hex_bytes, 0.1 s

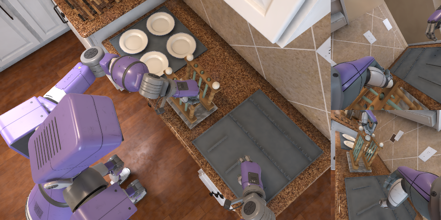R 241 890 68, 3 98 17, 19 -18 97, 33, tips 15 23 124, 23 71 126, 6 71 125, -10 40 66. L 68 835 337, 23 97 5, -95 24 -21, 0, tips 35 -65 102, 21 -42 63, 5 -40 64, -10 -38 59. Base. Camera 1118, -5 94 33, 100 5 0

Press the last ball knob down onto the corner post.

800800800800800800A7980080080080080080080080080080080080080380782A82081E815FFF800800800800800800800800800800800800800800800
